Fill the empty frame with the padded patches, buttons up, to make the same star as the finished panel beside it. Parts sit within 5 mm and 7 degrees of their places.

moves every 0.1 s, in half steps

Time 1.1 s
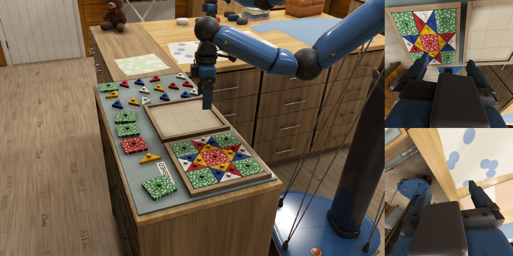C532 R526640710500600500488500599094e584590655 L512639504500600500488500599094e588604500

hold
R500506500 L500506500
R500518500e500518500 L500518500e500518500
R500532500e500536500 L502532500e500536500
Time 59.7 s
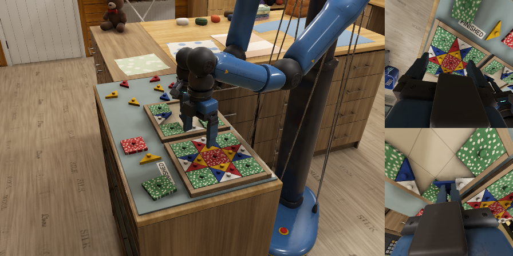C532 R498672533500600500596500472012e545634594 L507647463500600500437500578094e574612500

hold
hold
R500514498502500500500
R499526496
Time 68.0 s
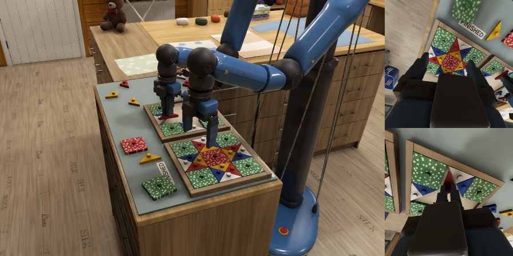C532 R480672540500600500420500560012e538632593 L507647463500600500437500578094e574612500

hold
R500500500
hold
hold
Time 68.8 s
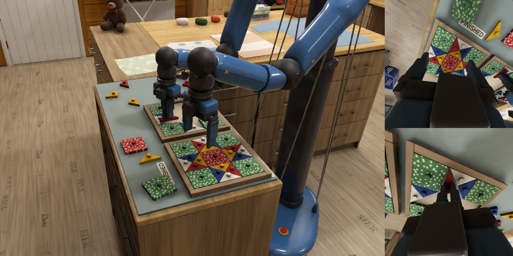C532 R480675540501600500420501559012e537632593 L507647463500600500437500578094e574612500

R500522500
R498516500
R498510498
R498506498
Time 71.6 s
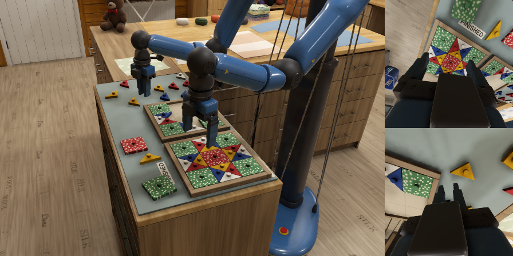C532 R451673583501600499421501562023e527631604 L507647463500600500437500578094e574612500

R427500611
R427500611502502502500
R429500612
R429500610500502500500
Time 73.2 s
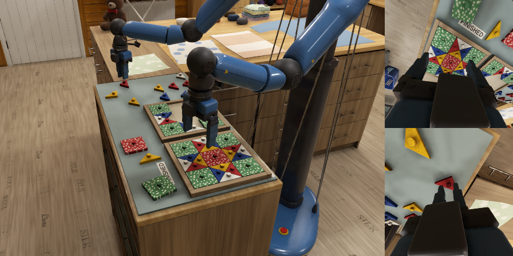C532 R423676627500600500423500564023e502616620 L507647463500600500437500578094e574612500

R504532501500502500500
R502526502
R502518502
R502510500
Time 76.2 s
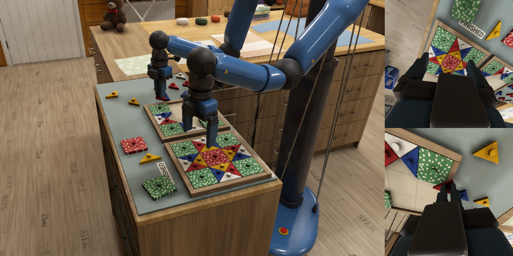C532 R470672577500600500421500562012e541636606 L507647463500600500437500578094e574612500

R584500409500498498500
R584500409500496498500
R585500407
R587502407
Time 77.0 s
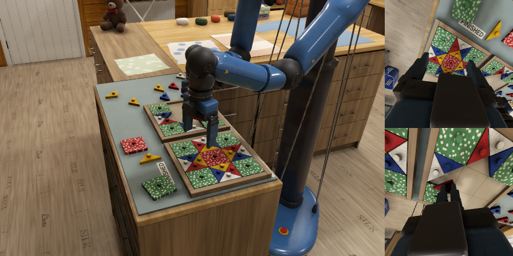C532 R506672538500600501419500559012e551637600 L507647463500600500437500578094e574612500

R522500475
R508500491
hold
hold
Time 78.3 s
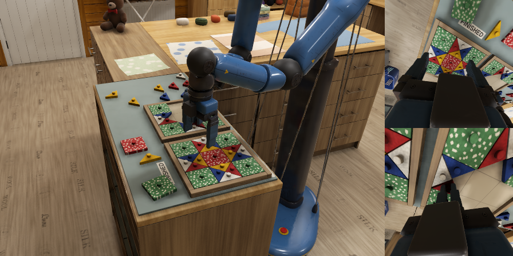C532 R508679536500600500419500558012e552637601 L507647463500600500437500578094e574612500

R500506498
hold
hold
R502498500500500500511
hold
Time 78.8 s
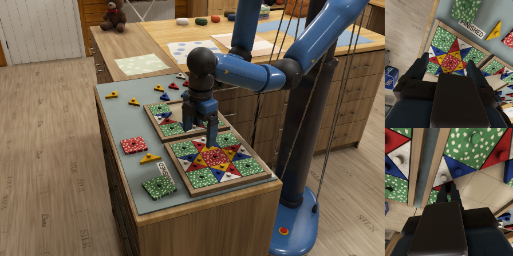C532 R509680536500600500419500558012e552637601 L507647463500600500437500578094e574612500

R500500500
hold
R500498500
R500486500
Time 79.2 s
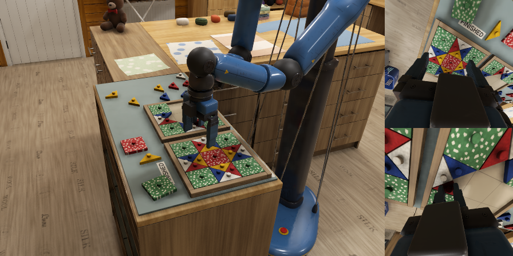C532 R509679536500600500419500558023e552637601 L507647463500600500437500578094e574612500

R498474500
R493470505
R484472513
R456482531
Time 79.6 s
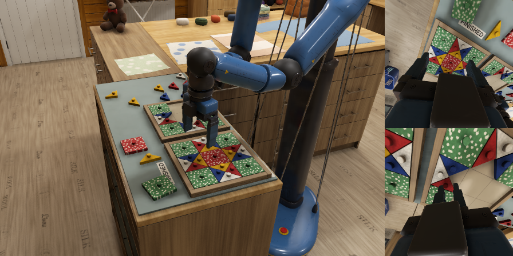C532 R505673538500600500419500558023e551637600 L507647463500600500437500578094e574612500

R431492547
R413498560
R402500567
R397500570
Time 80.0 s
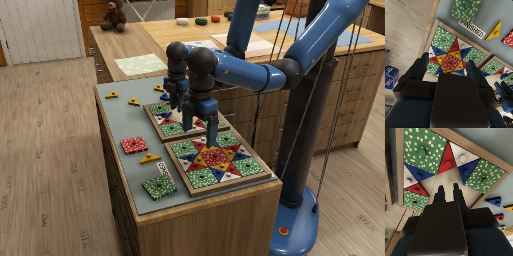C532 R486673551500600499419501558023e546636601 L507647463500600500437500578094e574612500

R399500570
R399500570
R399500570
R399500570
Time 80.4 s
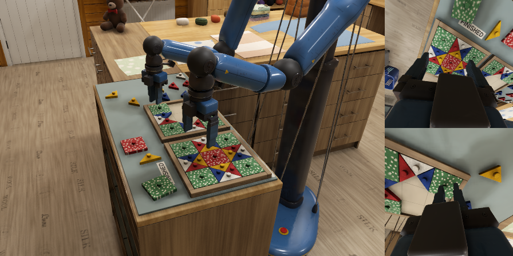C532 R463673567500600499419501558023e535633601 L507647463500600500437500578094e574612500

R399500570502498502500
R404500567
R413500560
R436500542
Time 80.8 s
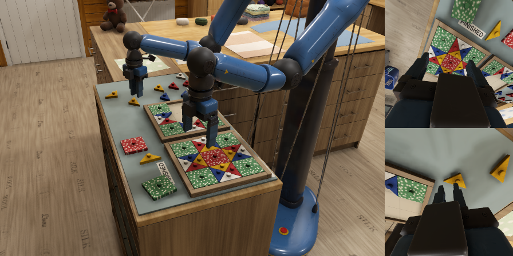C532 R443673581500600500418500558023e520628603 L507647463500600500437500578094e574612500

R463498524
R484498510500500500500
hold
hold
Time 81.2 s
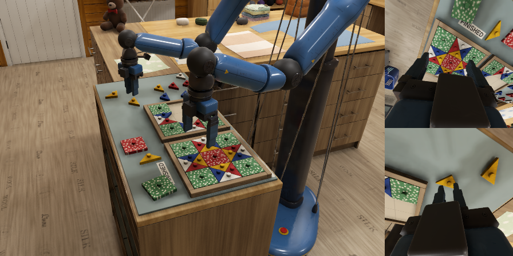C532 R440673583500600500418500557023e516625603 L507647463500600500437500578094e574612500

R502500500
hold
hold
R500516502
R502532502
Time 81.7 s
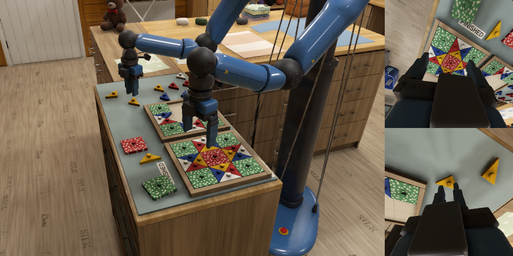C532 R440675583500600500418500558023e517626603 L507647463500600500437500578094e574612500

R502536502
R500530502
R500520502
R502510500
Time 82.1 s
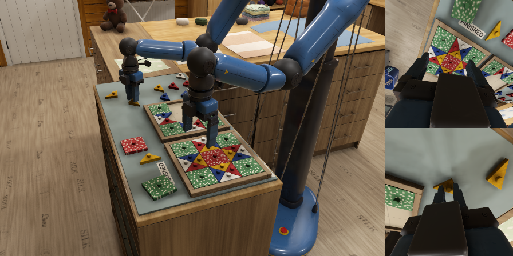C532 R440681583500600500418500558023e517626603 L507647463500600500437500578094e574612500

hold
hold
hold
R500500500500500500477
hold
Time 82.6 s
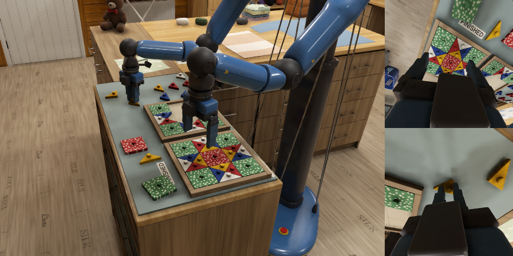C532 R440682583500600500418500558023e517626603 L507647463500600500437500578094e574612500

hold
hold
R500498500
hold
R500488500
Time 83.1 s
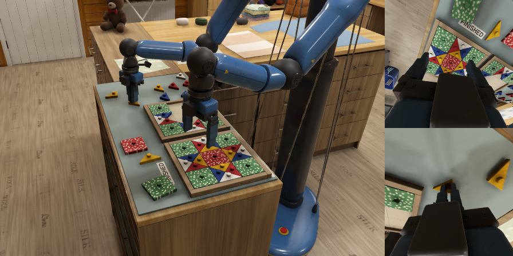C532 R440682583500600500418500558013e517626603 L507647463500600500437500578094e574612500

R500472502
R504462499
R512462492
R530470477500502500500
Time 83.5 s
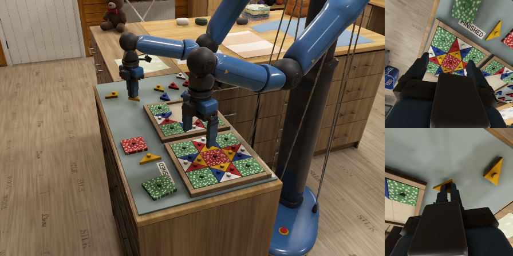C532 R441675583500600500418500558013e518626603 L507647463500600500437500578094e574612500

R554482456
R575494438500504500500
R590498426
R596500423500504498500
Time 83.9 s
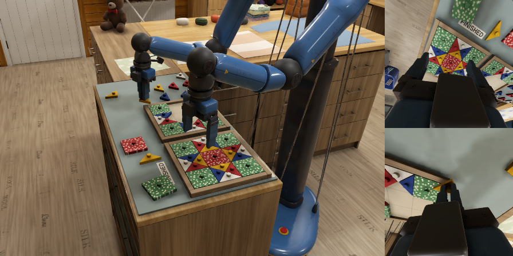C532 R456672570499600500420499560013e528631601 L507647463500600500437500578094e574612500

R596500423500506498500
R592500426
R587500427498504500500
R571500441498504500500
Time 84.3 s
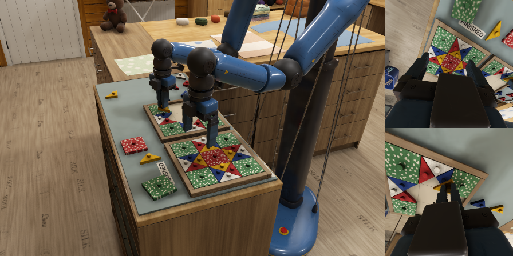C532 R477672553499600500422499563013e539634599 L507647463500600500437500578094e574612500

R545500463
R524500480
hold
hold
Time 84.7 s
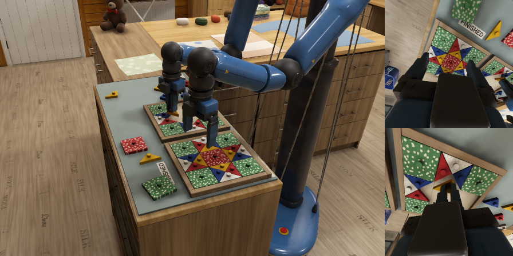C532 R483672548500600500422500563013e542635598 L507647463500600500437500578094e574612500

hold
hold
R500512500500502498500
R500526498
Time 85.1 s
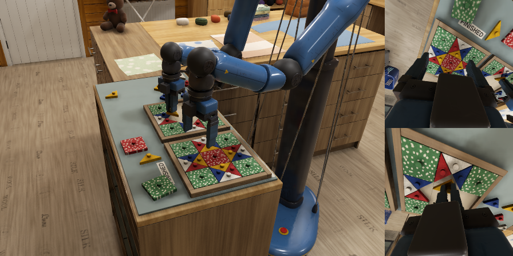C532 R483674548500600500423500564013e542635598 L507647463500600500437500578094e574612500

R500526498
R500522500
R498516502
R496510499
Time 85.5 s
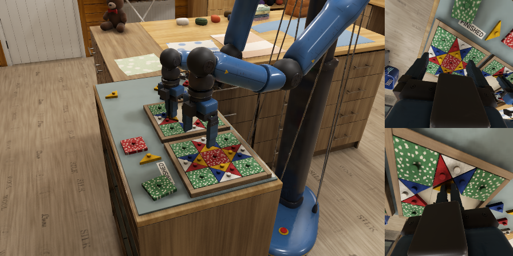C532 R483679548501600500423501564013e542635598 L507647463500600500437500578094e574612500

R498506500
R500506500
hold
hold
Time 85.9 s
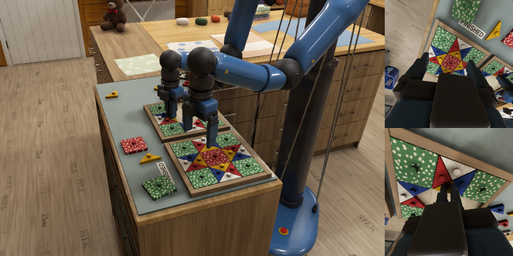C532 R482680547501600500423500564013e542635598 L507647463500600500437500578094e574612500

R500500500500500500511
hold
hold
hold
R500496500
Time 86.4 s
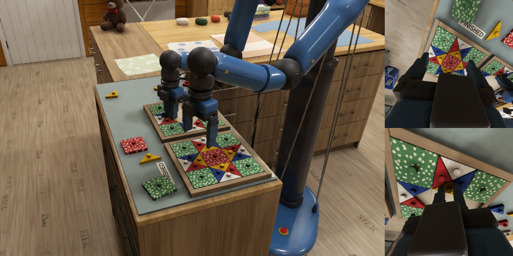C532 R482680547501600500423500564024e542635598 L507647463500600500437500578094e574612500

R500484500
R500472500
R495470505500502500500
R483474515500504500500
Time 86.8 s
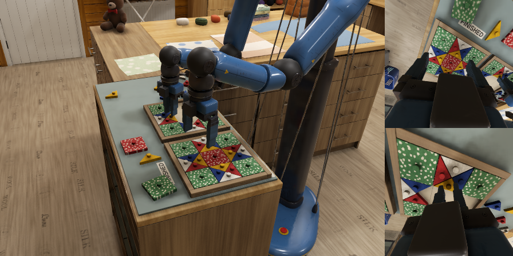C532 R482675548500600500423500564024e541635598 L507647463500600500437500578094e574612500

R458482533500508500500
R433490552500512500500
R414498567500516500500
R406500575500518500500
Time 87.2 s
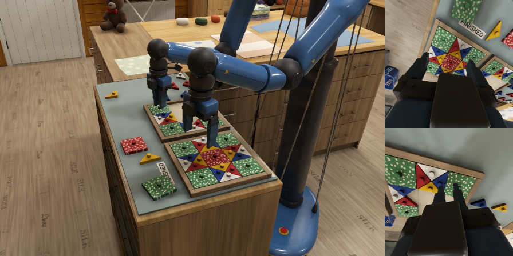C532 R468673558501600500429501571024e535633599 L507647463500600500437500578094e574612500

R402500577500518500500
R402500577502516500500
R402500577502516502500
R402500575502518502500
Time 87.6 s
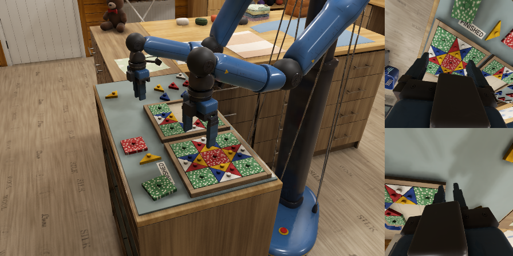C532 R447673575501600500439501579024e521628601 L507647463500600500437500578094e574612500

R402500575502518502500
R402500577500518502500
R408500574500518500500
R416500565502516500500
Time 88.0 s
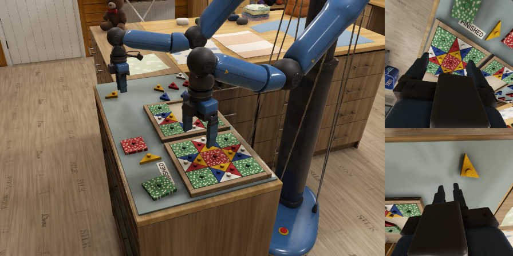C532 R425674592501600500451501587024e504617605 L507647463500600500437500578094e574612500

R440498545502510502500
R465498525500506502500
R486500510
R496498501
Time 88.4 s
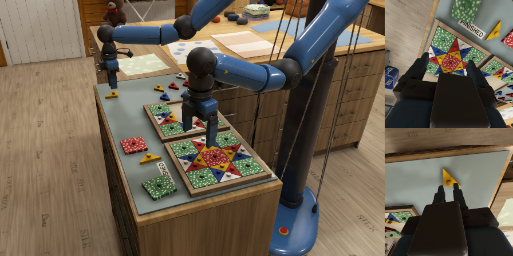C532 R416674599501600500456501590024e495609608 L507647463500600500437500578094e574612500

hold
hold
R500500500
hold
R500502500
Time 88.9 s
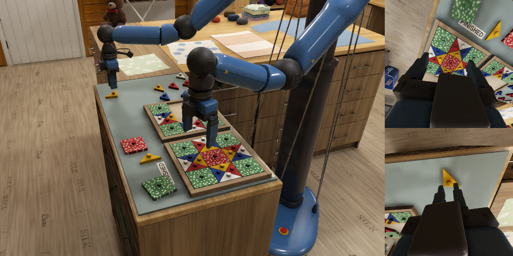C532 R416674599501600500456500590024e495609608 L507647463500600500437500578094e574612500

R500514500
R500528498
R500532498500500502500
R500528500
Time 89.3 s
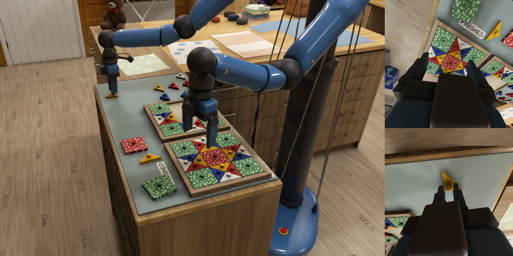C532 R416679599500600500456500590024e495609608 L507647463500600500437500578094e574612500

R500520500
R500510500
R500504500
hold
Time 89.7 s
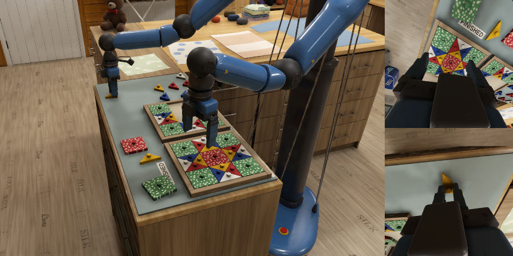C532 R416682599500600500456500590024e494608608 L507647463500600500437500578094e574612500

hold
R500498500500500500477
hold
hold
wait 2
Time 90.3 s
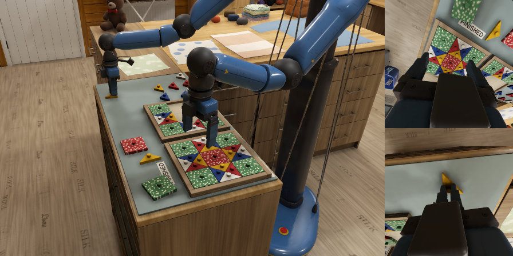C532 R416682599500600500456500590012e494608608 L507647463500600500437500578094e574612500

hold
R500496500
R500482500
R502466500
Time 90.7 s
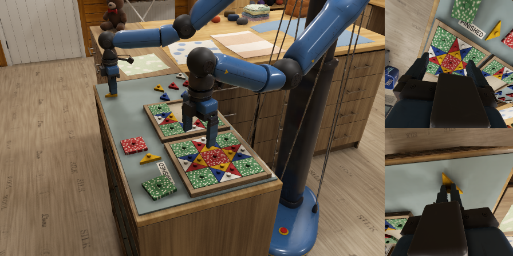C532 R416679599500600500456500590012e494608608 L507647463500600500437500578094e574612500

R511460496500502500500
R523464486500504500500
R548478468500510500500
R574490447500518500500
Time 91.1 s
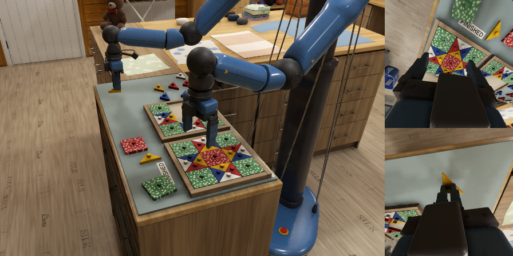C532 R423673594499600500461500592012e501615607 L507647463500600500437500578094e574612500

R594496435500522500500
R606498426500524498500
R610502425500524498500
R610502425500524498500
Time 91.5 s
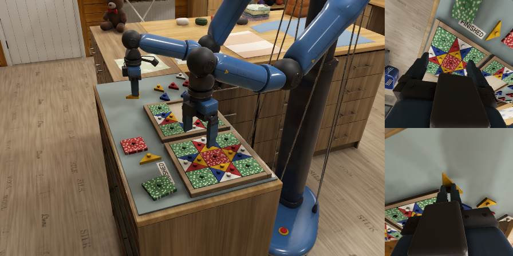C532 R443672580499600500476499597012e519627602 L507647463500600500437500578094e574612500

R610502425498524498500
R608502425498524500500
R608502423498526500500
R610502423500526498500
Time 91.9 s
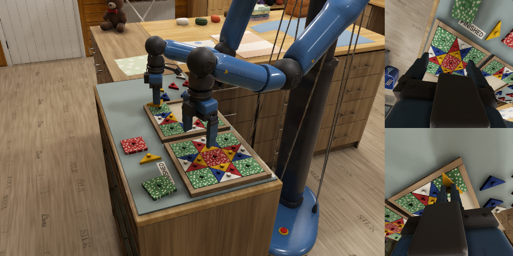C532 R470673561499600500497500600012e536634601 L507647463500600500437500578094e574612500

R610502423500524498500
R608502425498524500500
R601502428498524500500
R594500435498522498500
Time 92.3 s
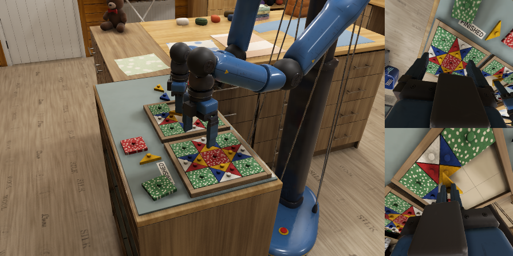C532 R493673545499600500515500599012e547636600 L507647463500600500437500578094e574612500

R569500453498516498500
R541502472500508498500
R519502485500504500500
hold
